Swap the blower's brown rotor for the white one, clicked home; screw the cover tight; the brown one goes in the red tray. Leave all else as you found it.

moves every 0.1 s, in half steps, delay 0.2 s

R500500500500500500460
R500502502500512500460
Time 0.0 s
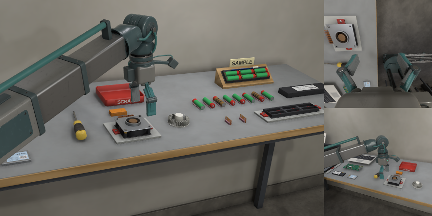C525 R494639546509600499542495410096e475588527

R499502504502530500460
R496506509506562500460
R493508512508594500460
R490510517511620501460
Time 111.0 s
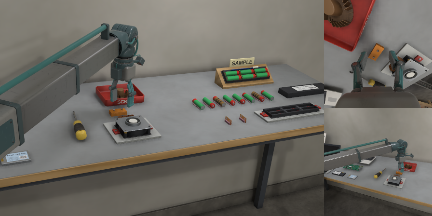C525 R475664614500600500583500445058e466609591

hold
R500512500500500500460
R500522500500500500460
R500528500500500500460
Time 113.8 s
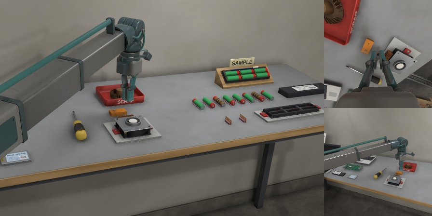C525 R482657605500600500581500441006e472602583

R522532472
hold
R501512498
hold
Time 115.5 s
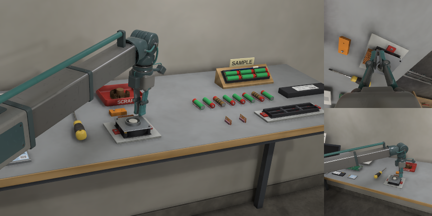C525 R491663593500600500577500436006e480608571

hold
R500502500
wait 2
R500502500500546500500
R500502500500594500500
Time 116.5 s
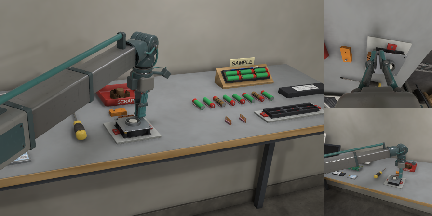C525 R491664593500600500550500413006e480609571

R500502500500658500500
R500502500500658500500
R500502500500658500500
R500502500500660500500
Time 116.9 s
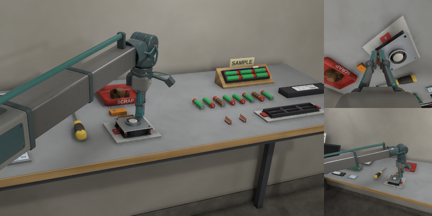C525 R491664593500600500470500405006e480609571

R500502500500660500500
R500502498500660500500
R500502498500658500500
R500502498500658500500
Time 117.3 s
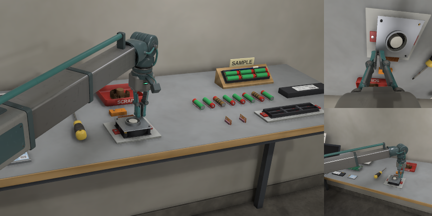C525 R491664593500600500409500458006e480609571

R500502498500658502500
R500502498500658502500
R500502500500658502500
R498502500500658500500
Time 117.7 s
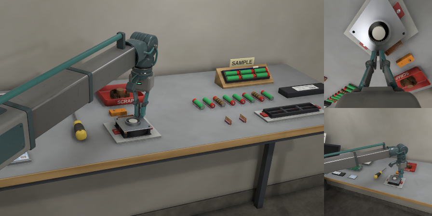C525 R491664593501600500408501540006e479609571

R498502500500658500500
R498502500500660500500
R500502500500660500500
R500502500500660502500
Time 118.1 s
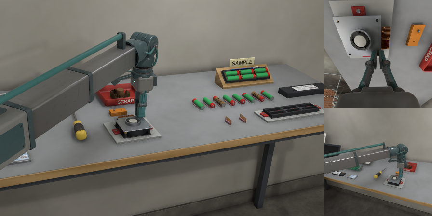C525 R491664593500600500468500595006e480609571

R500502500500658502500
R500502500500658500500
R500502500500658500500
R500502500500658500500
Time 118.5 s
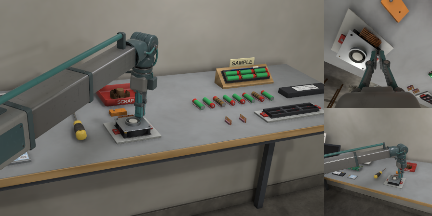C525 R491664593500600500550500587006e480609571

R500502500500658500500
R500502500500652500500
R500502500500612500500
R500502500500568500500
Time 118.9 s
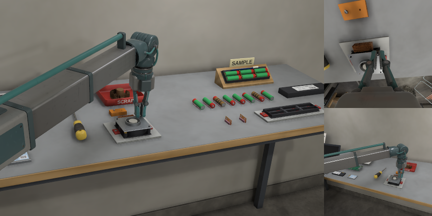C525 R491664593500600500598500522006e480609571

hold
hold
hold
hold
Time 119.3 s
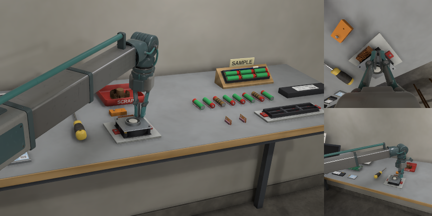C525 R491664593500600500596500473006e480609571

R500500500500496500510
R500500500500484500508
R500500500500444500500
R500500500500396500500
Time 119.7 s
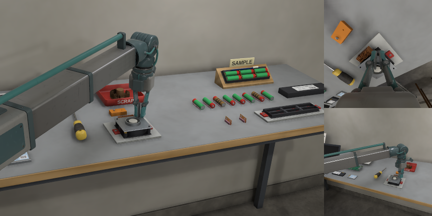C525 R491664593500600500596500472006e480609571

R500500500500360500500
R500500500500340500500
R500500500500334500500
R500500500500330500500
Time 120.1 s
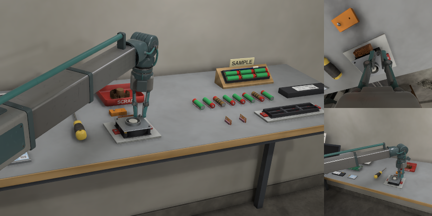C525 R491664593500600500600500503014e480609571

R500500500500330500500
R500500500500330500500
R500500500500330500500
R500500500500330500500
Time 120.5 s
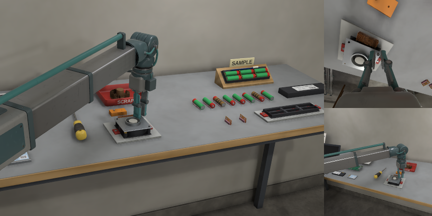C525 R491664593500600500553500585014e480609571

R500500500500330500500
R500500500500330500500
R500500500500330500500
R500500500500330500500
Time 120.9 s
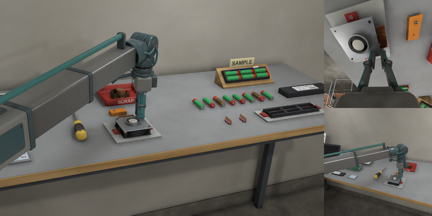C525 R491664593500600500477500597014e480609571

R500500500500330500500
R500500500500330500500
R500500500500330500500
R500500500500330500500
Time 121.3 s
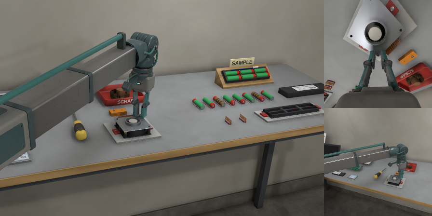C525 R491664593500600500405500533014e480609571

R500500500500330500500
R500500500500330500500
R500500500500330500500
R500500500500330500500
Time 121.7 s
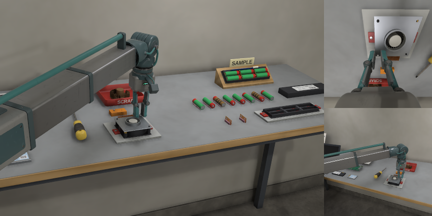C525 R491664593500600500416500446014e480609571

R500500500500330500500
R500500500500330500500
R500500500500330500500
R500500500500338500500
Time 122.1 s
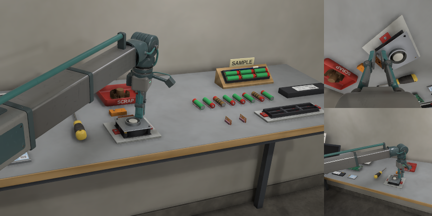C525 R491664593500600500489500401014e480609571

R500500500500378500500
hold
hold
hold
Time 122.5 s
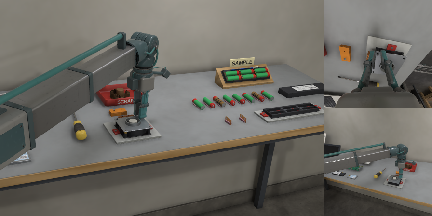C525 R491664593500600500568500426014e480609571

hold
hold
R500500500500502500486
R500500500500514500500
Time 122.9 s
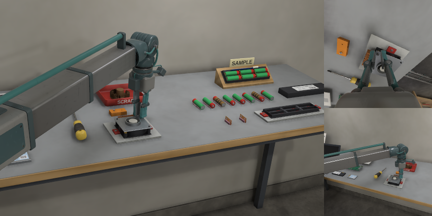C525 R491664593500600500577500436014e480609571

R500500500500554500500
R500500500500602500500
R500500500502640500500
R500500500500660500500
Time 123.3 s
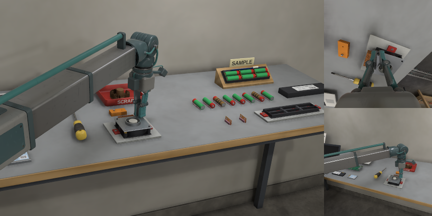C525 R491664593500600500568500427006e480609571

R500500500500666500500
R500500500500670500500
R500500500500670500500
R500500500500670500500
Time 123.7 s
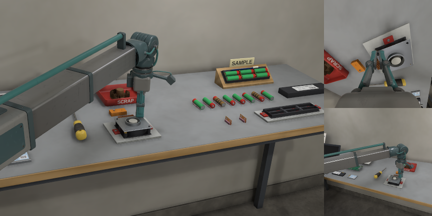C525 R491664593500600500493500400006e480609571

R500500500500670500500
R500500500500670500500
R500500500500670500500
R500500500500670500500
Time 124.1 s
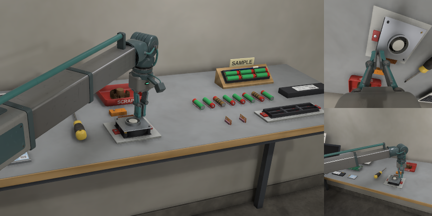C525 R491664593500600500417500444006e480609571

R500500498500670500500
R500500498500670500500
R500500498500670500500
R500500498500670502500
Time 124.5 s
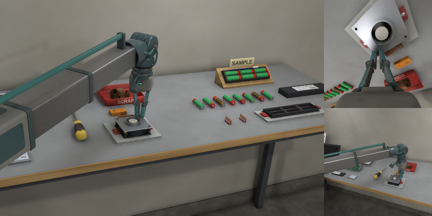C525 R491664593500600500405500530006e480609571

R500500498500670502500
R500500500500670502500
R498500500500670500500
R498500500500670500500
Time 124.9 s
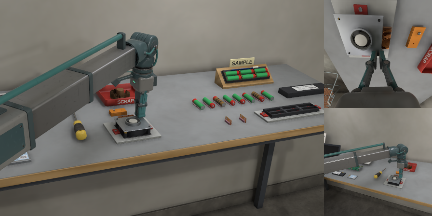C525 R491664593500600500464500593006e480609571

R498500500500670500500
R498500500500670500500
R500500500500670500500
R500500500500670500500
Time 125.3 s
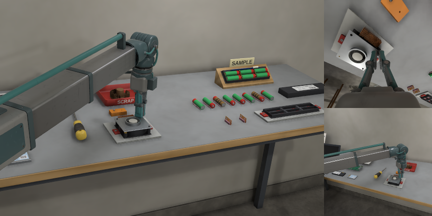C525 R491664593500600500550500586006e480609571

R500500500500670500500
R500500500502662500500
R500500500502622500500
hold
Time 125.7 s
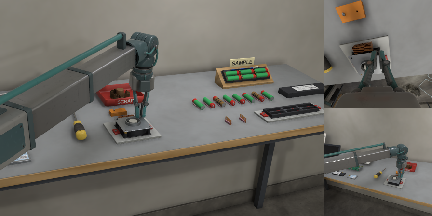C525 R491664593500600499597500525006e480609571

R500500500500532500500
hold
hold
hold
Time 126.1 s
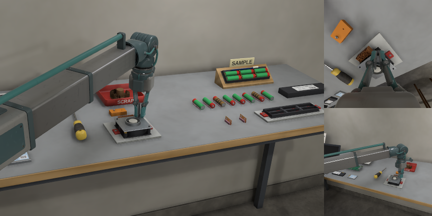C525 R491664593500600500596500473006e480609571

R500500500500496500510
R500500500500486500508
R500500500500444500500
R500500500500398500500
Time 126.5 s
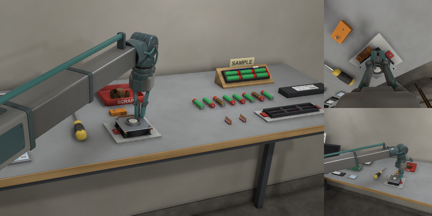C525 R491664593500600500596500473009e480609571

R500500500500360500500
R500500500500340500500
R500500500500334500500
R500500500500332500500
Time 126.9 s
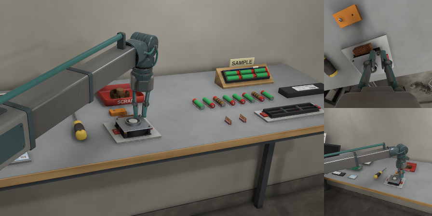C525 R491664593500600500597500523014e480609571

R500500500500330500500
R500500500500330500500
R500500500500330500500
R500500500500330500500
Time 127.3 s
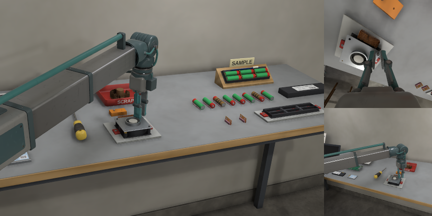C525 R491664593500600500543500590014e480609571

R500500500500330500500
R500500500500330500500
R500500500500330500500
R500500500500330500500
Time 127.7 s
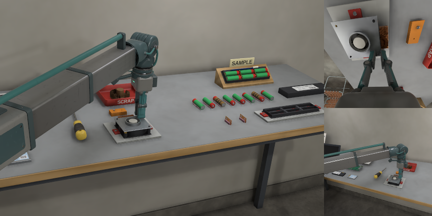C525 R491664593500600500456500590014e480609571

R500500500500330500500
R500500500500330498500
R500500500500330498500
R500500500500330498500
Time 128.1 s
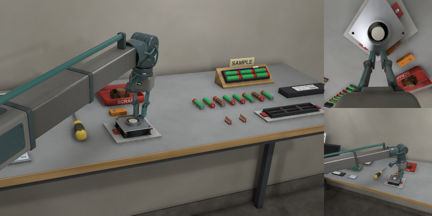C525 R491664593500600500402500522014e480609571

R500500500500330500500
R500500500500330500500
R500500500500330500500
R500500500500330500500
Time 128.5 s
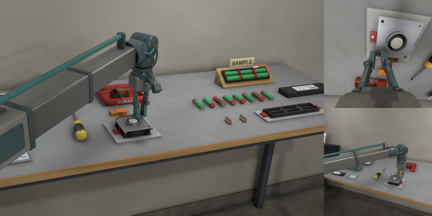C525 R491664593500600500422500437014e480609571

R500500500500330500500
R500500500500330500500
R500500500500330500500
R500500500500338500500
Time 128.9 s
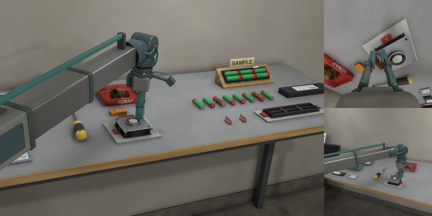C525 R491664593500600500501500400014e480609571

R500500500500378500500
hold
hold
hold
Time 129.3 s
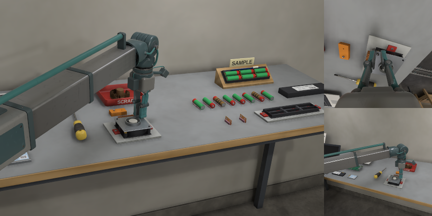C525 R491664593500600500572500430014e480609571

hold
hold
R500500500500502500486
R500500500500514500500
R500500500500554500500
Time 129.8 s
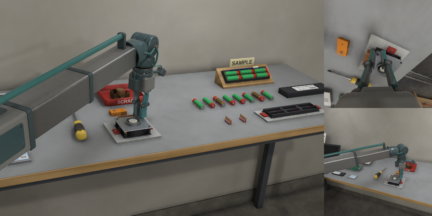C525 R491664593500600500577500436014e480609571

R500500500500602500500
R500500500500640500500
R500500500500660500500
R500500500500666500500
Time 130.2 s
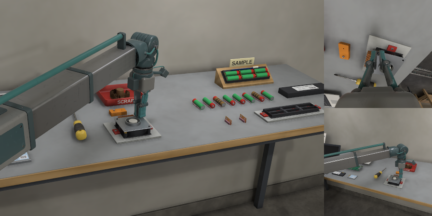C525 R491664593500600500562500421006e480609571

R500500500500670500500
R500500500500670500500
R500500500500670500500
R500500500500670500500
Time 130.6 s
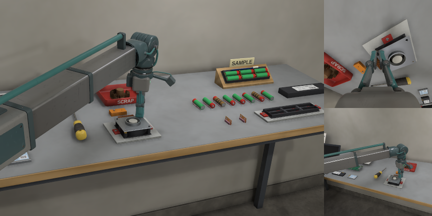C525 R491664593500600500481500402006e480609571

R500500500498670500500
R500500500498670500500
R500500500500670500500
R500500498500670500500
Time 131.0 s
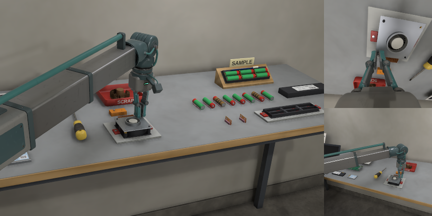C525 R491664593500600500411500453006e480609571

R500500498500670500500
R500500498500670500500
R500500498500670500500
R500500500500670500500
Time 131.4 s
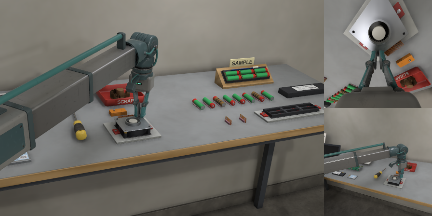C525 R491664593500600500408500540006e480609571

R500500500500670500500
R498500500500670500500
R498500500500670500500
R498500500500670500500
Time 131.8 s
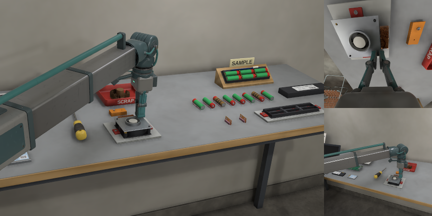C525 R491664593500600500474500597006e480609571

R500500500502670500500
R500500500502670500500
R500500500502670500500
R500500500500670500500
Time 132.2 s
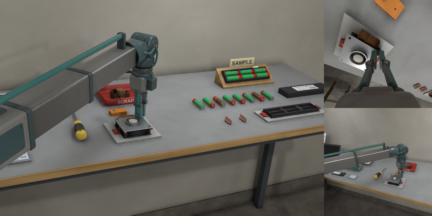C525 R491664593500600499560500580006e480609572

R500500500500662500500
R500500500500622500500
hold
hold
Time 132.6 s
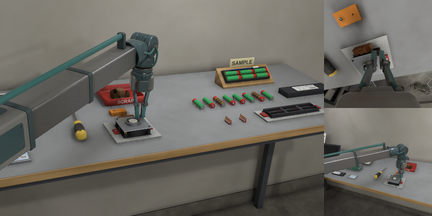C525 R491664593500600500600500504006e480609571

hold
hold
hold
R500500500500498500510
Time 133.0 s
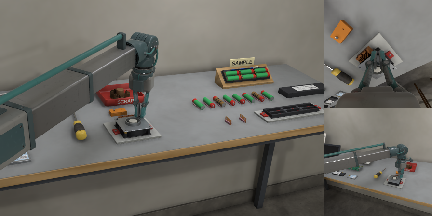C525 R491664593500600500596500473006e480609571

R500500500500488500508
R500500500500446500500
R500500500500398500500
R500500500500360500500
R500500500500340500500
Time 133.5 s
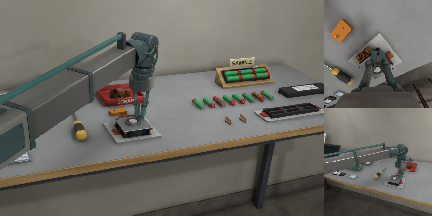C525 R491664593500600500598500479011e480609571

R500500500500334500500
R500500500500332500500
R500500500500332500500
R500500500500330500500
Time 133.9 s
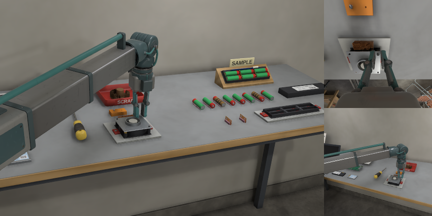C525 R491664593500600500590500544014e480609571

R500500500500330500500
R500500500500330500500
R500500500500332500500
R500500500498332500500
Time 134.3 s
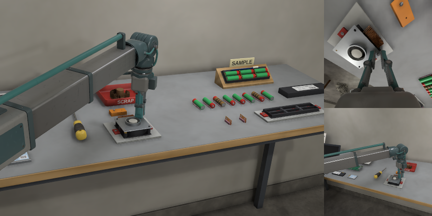C525 R491664593500600500512500599014e480609571

R500500500498330500500
R500500500500330500500
R500500500500330500500
R500500500500330500500
